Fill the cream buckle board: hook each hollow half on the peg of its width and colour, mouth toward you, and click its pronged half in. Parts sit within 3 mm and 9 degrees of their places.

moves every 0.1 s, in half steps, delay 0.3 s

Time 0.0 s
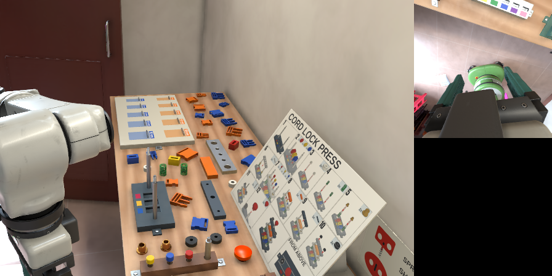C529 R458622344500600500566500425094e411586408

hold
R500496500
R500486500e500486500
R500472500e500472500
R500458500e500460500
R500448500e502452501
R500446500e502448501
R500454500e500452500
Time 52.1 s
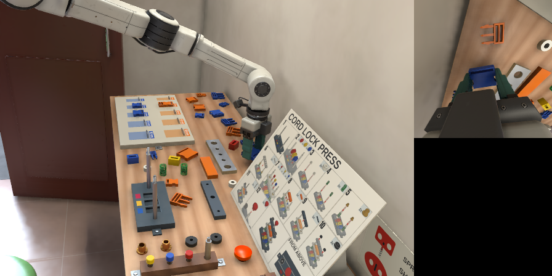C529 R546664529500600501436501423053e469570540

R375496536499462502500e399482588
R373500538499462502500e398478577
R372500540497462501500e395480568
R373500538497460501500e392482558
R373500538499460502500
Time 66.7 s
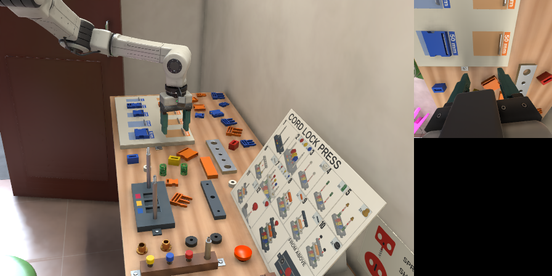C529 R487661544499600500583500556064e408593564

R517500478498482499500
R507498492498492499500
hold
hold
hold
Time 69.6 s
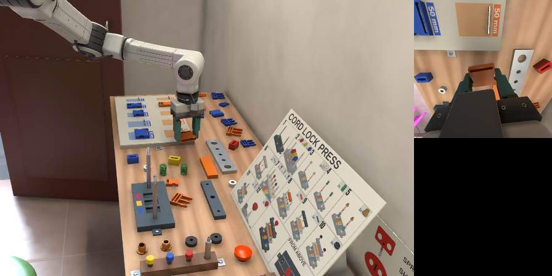C529 R492662542500600500595500531053e414589565

R486498539500578500500e488468519
R486498538500578500500e489472515
R484498537500578500500e489470515
R484502539500578500500e489474513
R484502537500578500500e490476512
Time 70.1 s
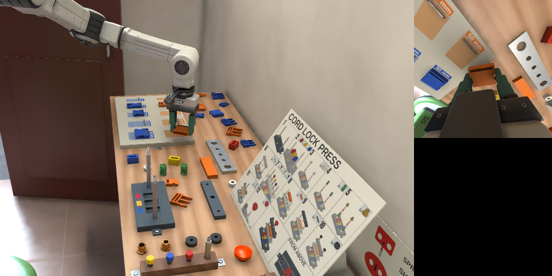C529 R489662552500600500592500461053e411581571

R485506535500574500500e491480510
R487512534500568500500e494486506
R490520524500550500500e497494503
R493524515502532501500e501504498
R496518505500516500500
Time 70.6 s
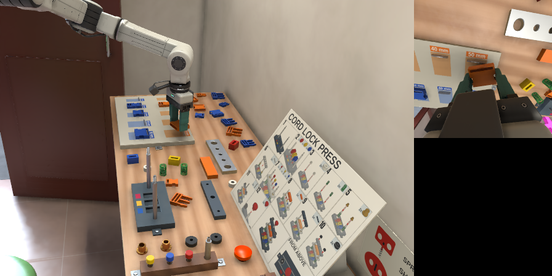C529 R485663562500600500546500411053e408575574

R499506504500506500500
R499500502
hold
hold
R500500500500502500500
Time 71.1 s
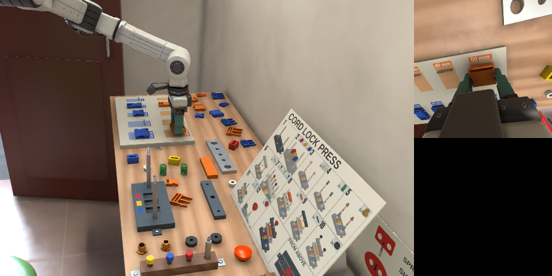C529 R484667565500600500526500404053e408576573

R499502502
R499506502500502500500
R500508500
R500510500
R500510500
R500508500
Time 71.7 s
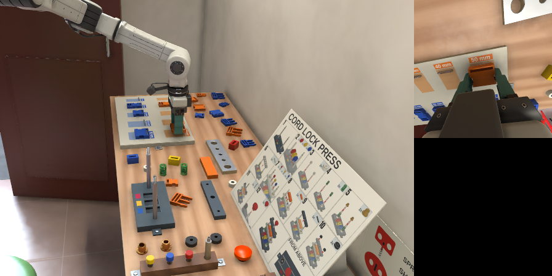C529 R484668565500600500525500403053e408577573

R499510502
R499508502
hold
hold
R500500500
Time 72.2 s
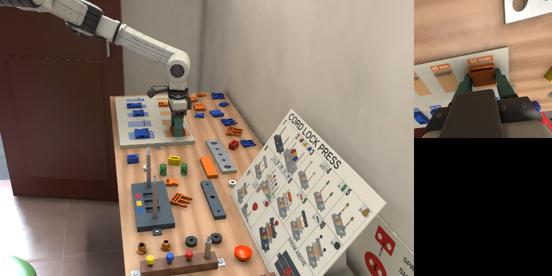C529 R483671565500600500525500403053e408578572

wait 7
R500500500500500500510
hold
hold
hold
hold
hold
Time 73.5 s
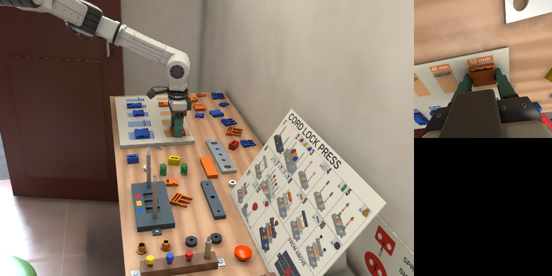C529 R483671565500600500525500403063e408578572

R500478500
R502458501
R518454508501504498500
R539464514501512498500
R570478524501520496500
R595490530500524494500e579494487
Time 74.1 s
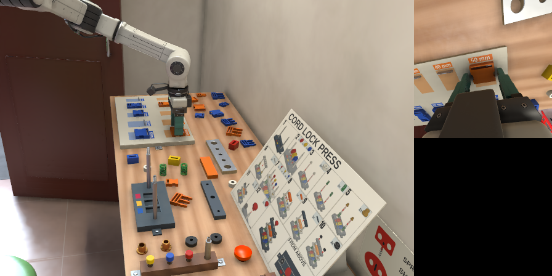C529 R484666565500600500525500403063e408575574

R609498534500528492500e593498479
R612498537500530492500e597502470
R610500537500530492500e600506460
R604504535500528492500
R588518527502524494500
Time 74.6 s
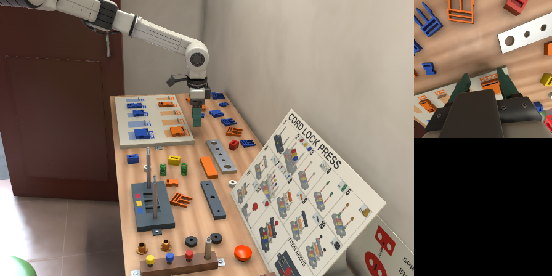C529 R503662571504600500507500400063e423574571

R565532520501518496500
R536540511501510496500
R513538506
R503526503
hold
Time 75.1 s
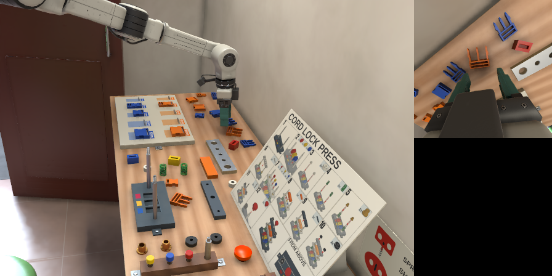C529 R529666579509600498483499401063e452578554

R502502501
hold
hold
hold
hold
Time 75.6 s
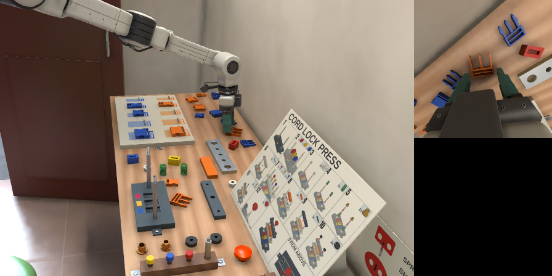C529 R530671580510599498483500401063e454580551

hold
Re497510497
hold
Re495516494
hold
Re496516492
hold
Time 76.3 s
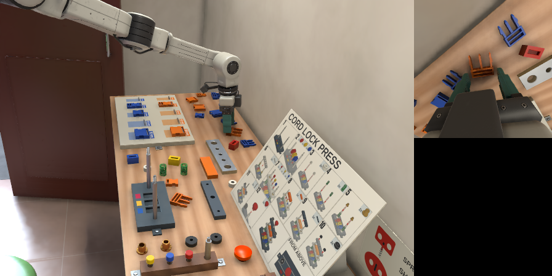C529 R530671580510599498483500401063e453582551

Re496518492
hold
Re497518491
Re497518489
Re497518489
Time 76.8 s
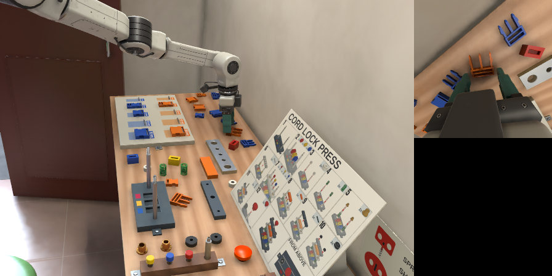C529 R530671580510599498483500401063e452585549

Re497516489
Re500516487
Re500516487
Re500516485
Re501516484
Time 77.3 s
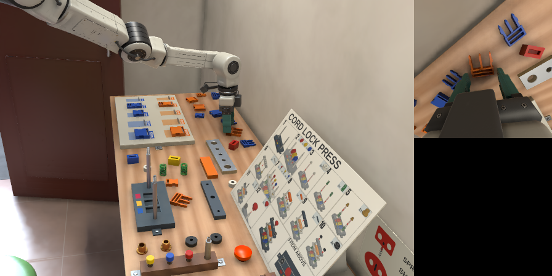C529 R530671580510599498483500401063e451590546

Re503516482
Re503516482
Re505516483
R500498500e506514481
Re507512479
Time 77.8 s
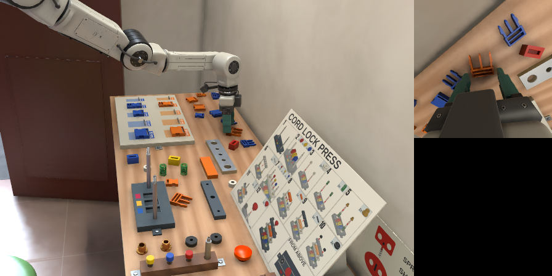C529 R530671580510599498483500401063e452594542

Re509512478
Re511510478
Re511510478
Re511508478
Re513506477
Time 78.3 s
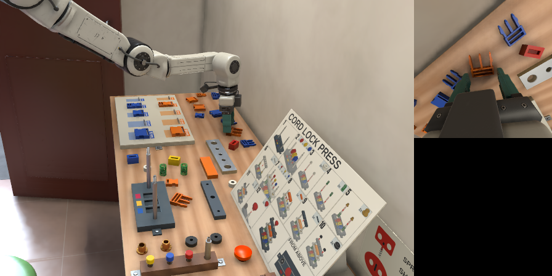C529 R530671580510599498483500401063e453597537

Re513504477
R500500500501500503500e517500480
R500506500503502511500e523476501
R501510498503504518500
R500514500502502515500
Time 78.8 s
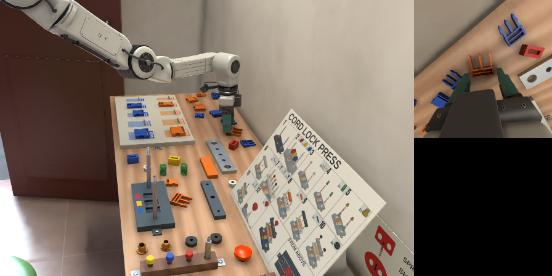C529 R529671580510600498483500401063e457599531

R500516500502502507482
R500512500
R501508498e502498501
R500502500e501500498
Re501500498
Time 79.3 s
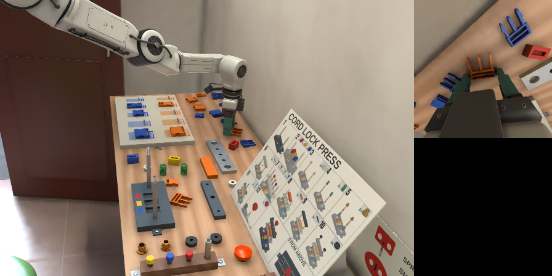C529 R530674579500600500481500402063e461588537

hold
hold
hold
R500498500500500500490
hold
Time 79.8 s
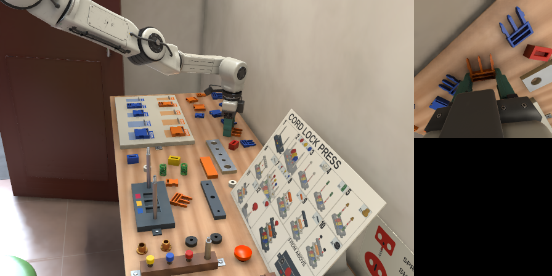C529 R530675579500600500481500402053e461588537

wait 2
R499474502
R497448501
R489432495500498500500
R472430489500494500500
R441450481500488500500
R412474473497482501500
R391490466497478501500
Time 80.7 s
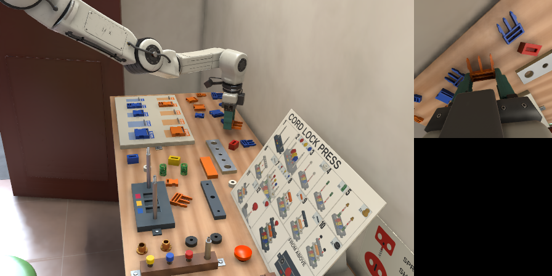C529 R528664579500600500482500402053e458599528

R380496462499476502500
R374502461499474502500
R378502462497476501500
R408500471497482501500
R447500483499488502500
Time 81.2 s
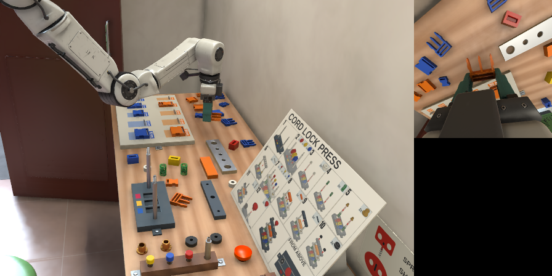C529 R503659571501600501499501400053e438620515

R469502492
R475500494500494500500
R476496495500494500500e502506473
R475500492500494500500e518504455
R476502490499496502500e521502452
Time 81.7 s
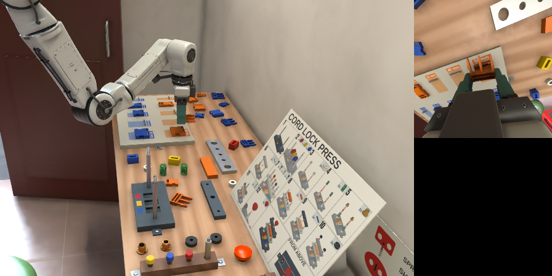C529 R485659566500600500511500401053e428626509

R471502491499496502500e518500457
R471500493500494500500e513500464
R468502490500494500500e499504468
R448514484499490502500e472514470
R433526479499486502500e443522476
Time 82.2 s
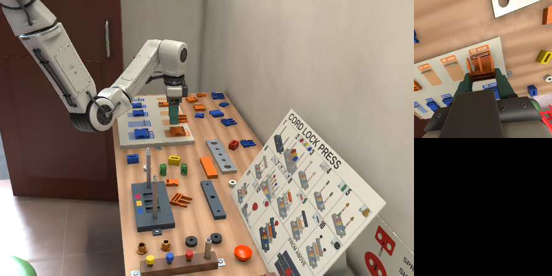C529 R479659564500600500516500401053e431627498

R448536486500490500500e442520486
R475536494500494500500
R492524498
R496510499
hold
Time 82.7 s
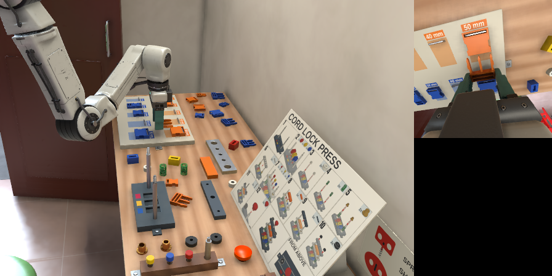C529 R467664561500600500524500403053e422630493

hold
hold
R500510500500504500500
R500520500500506500500
R508520502
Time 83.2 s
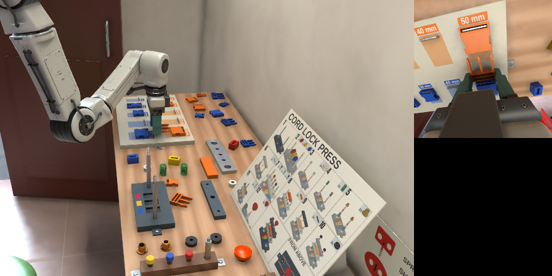C529 R466667560500600500526500403053e419631493

R519512506
R527504506
R527500506
R527500506
R527500506
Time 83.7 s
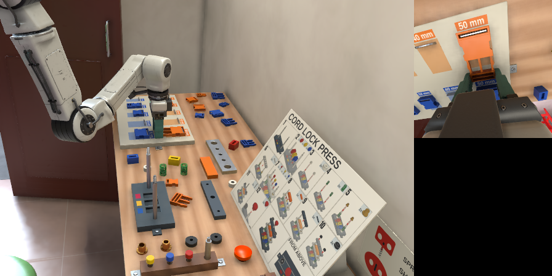C529 R469671561500600500523500403053e422630493

R525500506
R520500504
R501500503
R494500498501502498500
R492500498
